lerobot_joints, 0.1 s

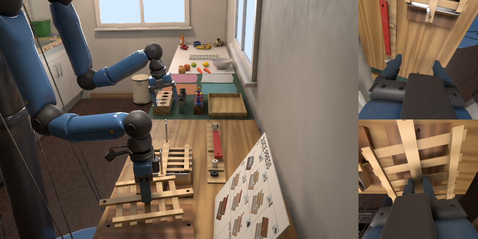R joints 22 7 95 1 -101 -31, 461 -365 142, 3 0 -100, 16 -99 1, 25. L joints -6 5 113 -1 -108 -85, 487 175 228, 19 0 -98, -98 1 -19, 84. Torso joints 842. Base. Camera 593 -1132 709, -4 92 -40, 100 3 -3
{"right_j1.pos": 21.7, "right_j2.pos": 7.4, "right_j3.pos": 95.4, "right_j4.pos": 0.6, "right_j5.pos": -101.0, "right_j6.pos": -31.0, "right_grip.pos": 27, "left_j1.pos": -6.2, "left_j2.pos": 5.2, "left_j3.pos": 113.3, "left_j4.pos": -1.0, "left_j5.pos": -107.6, "left_j6.pos": -84.7, "left_grip.pos": 89, "t1.pos": 842.2, "forward.pos": 0.0, "left.pos": 0.0, "turn_left.pos": 0.0}

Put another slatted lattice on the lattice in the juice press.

{"right_j1.pos": 22.0, "right_j2.pos": 7.7, "right_j3.pos": 100.1, "right_j4.pos": 1.1, "right_j5.pos": -105.2, "right_j6.pos": -37.6, "right_grip.pos": 0, "left_j1.pos": -6.2, "left_j2.pos": 5.2, "left_j3.pos": 113.3, "left_j4.pos": -1.0, "left_j5.pos": -107.6, "left_j6.pos": -84.7, "left_grip.pos": 89, "t1.pos": 842.2, "forward.pos": 0.0, "left.pos": -0.1, "turn_left.pos": 0.0}
